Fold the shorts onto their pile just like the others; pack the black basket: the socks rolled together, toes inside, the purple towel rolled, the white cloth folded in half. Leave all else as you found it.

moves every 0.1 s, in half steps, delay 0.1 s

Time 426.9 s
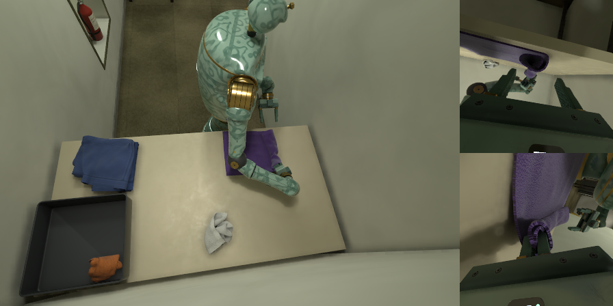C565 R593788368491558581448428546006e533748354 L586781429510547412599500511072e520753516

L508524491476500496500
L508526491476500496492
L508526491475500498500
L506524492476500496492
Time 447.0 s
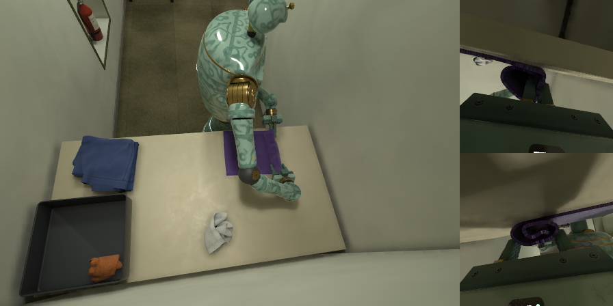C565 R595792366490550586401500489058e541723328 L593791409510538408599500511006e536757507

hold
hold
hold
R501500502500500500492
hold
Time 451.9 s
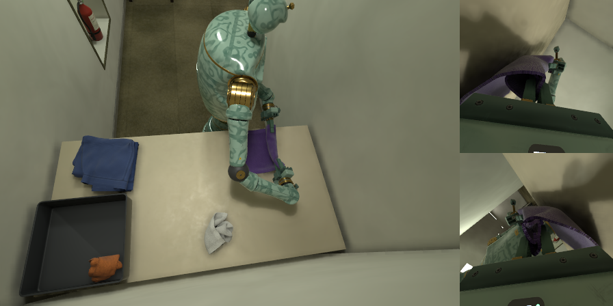C565 R591774366489531594474591467016e531733334 L586776408511529405528407475006e542757522

R497500500504490468500 L497498500503512466500
R497500500504490468500 L498498501505512465500
R497500500503488466500 L497500503505510465500
R497498500504488468500 L496500501503510466500
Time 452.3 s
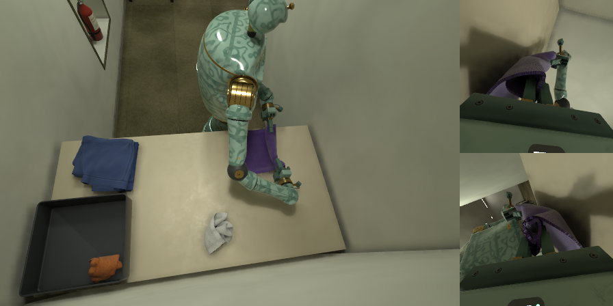C565 R590775366489530595496595469016e531734336 L585776408511529405504404471006e546757524

R497498500504490468500e499514514 L497498500503510466500
R497500500503490466500 L498498501505510465500e512498505
R497500500502490467492 L496500501505512465500
R497498500503488469500 L497500500503512463500
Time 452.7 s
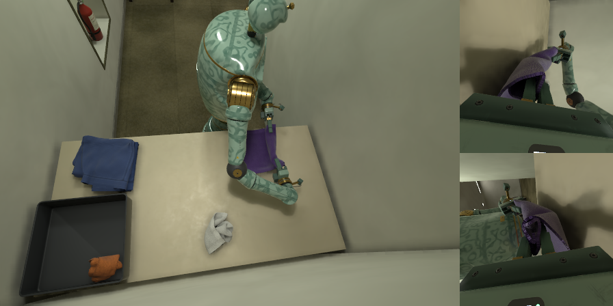C565 R590775366489531595523593472015e530737339 L585775408511529405478408469006e549757526

R497498500504488468500e499500498 L498500501502510465500
R497500500504490468500 L498500501503510466500
R496500501504490468500e497498500 L497498500505510465500
R497498500503488466500 L496498501505510465500
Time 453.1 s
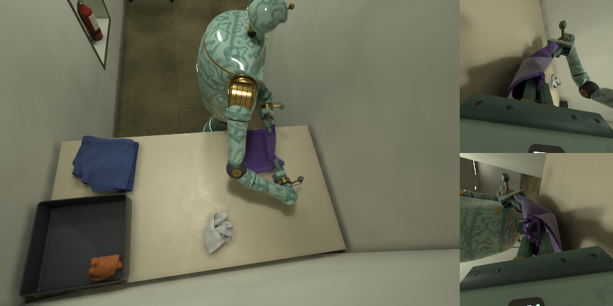C565 R589775366489531595546586478013e530738339 L584776408511529405452418470006e553757528

R499498498503488466500 L497498503505510465500
R497500500504488468500e499500498 L498500501503512466500
R497500500503490466500e496496493 L498500501503512466500
R499498498503490466500 L498500501505510465500
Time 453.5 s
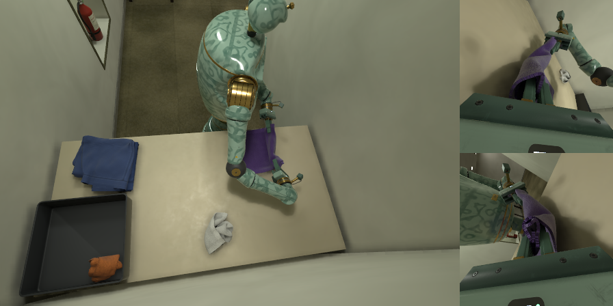C565 R588775366489530595570570486013e529738339 L584776407511529405428436473006e558756529

R499498498503488466500e499496496 L496498501505510465500
R497498500504488468500 L497500503505510465500
R497498500503490466500e499498498 L498500501505510465500
R497500500503490466500 L498500501505510465500
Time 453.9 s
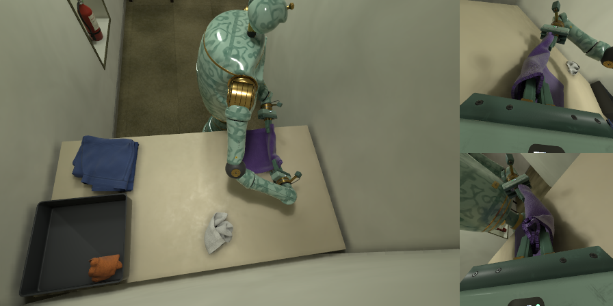C565 R588775366489531595584553493013e529737339 L583776407511529405414456476006e560755530

R499500498503488466500 L498500501503512466500
R497500500504488468500e500500497 L498500501503512466500
R499498498504488468500 L498498501505510465500
R497498500503488466500e498494494 L498498501505510465500
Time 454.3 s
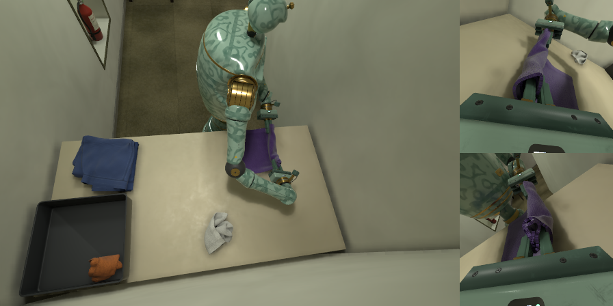C565 R588775366489530595595530501013e529738339 L583776407510529405403480483006e564754530

R497498500503490466500 L497498503505510465500
R499500498503490466500e497498500 L498500501505510465500
R500500500503488466500 L498500501505512465500
R499500498503488466500e500498497 L498500501503512466500
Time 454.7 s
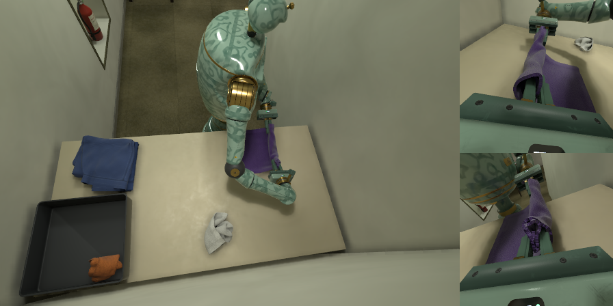C565 R588775366489530595599506510013e528737339 L583776407511529405401506490006e566754531

R497500500504490468500 L498498501503510466500
R497498500504490468500e497500500 L498498501503510463500
R498498501503488466500 L498498501503510463500
R500500500503488466500e500500500 L498500501503510466500
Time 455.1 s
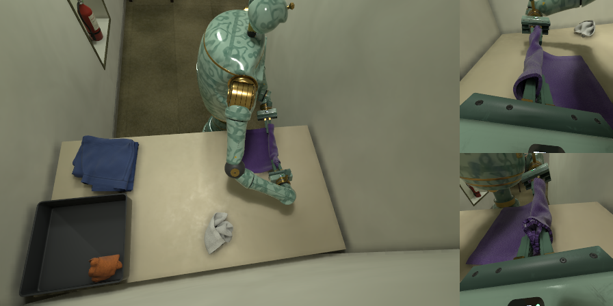C565 R587775366489530595596478518012e528738339 L583775407511529405407536500006e569753531

R500500500503490466500 L498500501503510466500
R499498498503490466500e497496497 L498500501505510465500
R497498500503488466500 L498500501505512465500
R499500498503488466500e499496496 L500498500505512465500
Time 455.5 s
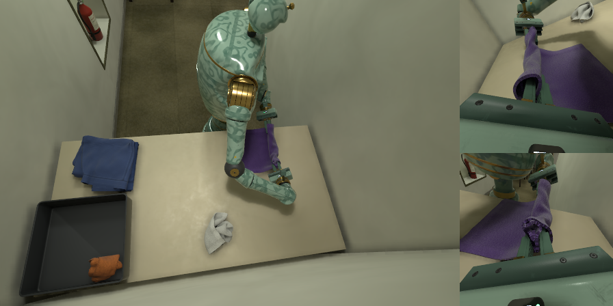C565 R587775366489530595587457524012e528738339 L582776407511529405417555507006e571752531

R500500500504490468500 L500500500503510466500
R500498500504490468500e500500500 L498498501503510466500
R498498501503490469500e499498498 L498498501504510468500
R500500500502494480500 L498500501503506479500
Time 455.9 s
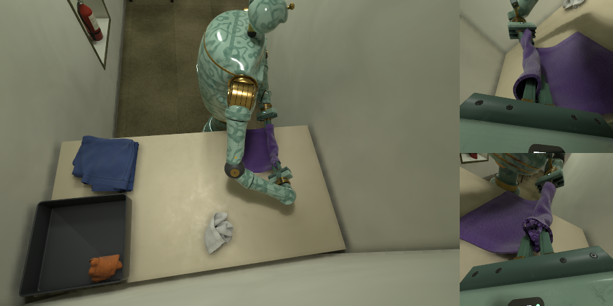C565 R587774366489530595569434529012e528737339 L582775407511529405437576516006e575751531

hold
hold
R500498500499500498500
hold
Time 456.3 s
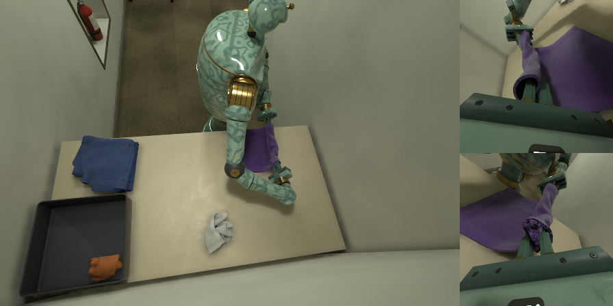C565 R587775366489530595565430530012e528737339 L582776407511529405442580518006e575751531

hold
R499500498501496486500 L500498500502504483500
R500500500503490472500e501500502 L500498500503510469500
R500502500503488466500e502496499 L501500502505512465500
